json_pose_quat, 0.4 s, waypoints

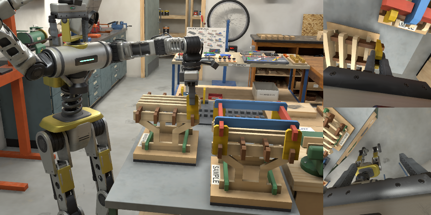R 299 -200 491, 0 0 -100, 0 -100 0, 110. L 599 106 265, 5 2 -100, 55 -83 1, 12. Base. Camera 1329 -901 661, -62 71 -32, 75 66 1
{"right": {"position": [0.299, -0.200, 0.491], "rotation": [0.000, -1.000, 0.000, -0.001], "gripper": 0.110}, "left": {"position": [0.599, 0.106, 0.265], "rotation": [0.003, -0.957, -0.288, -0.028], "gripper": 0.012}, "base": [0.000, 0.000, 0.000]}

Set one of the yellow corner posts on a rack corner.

{"right": {"position": [0.300, -0.200, 0.491]}, "left": {"position": [0.600, 0.107, 0.249], "rotation": [0.004, -0.957, -0.288, -0.022], "gripper": 0.000}, "base": [0.000, 0.000, 0.001]}
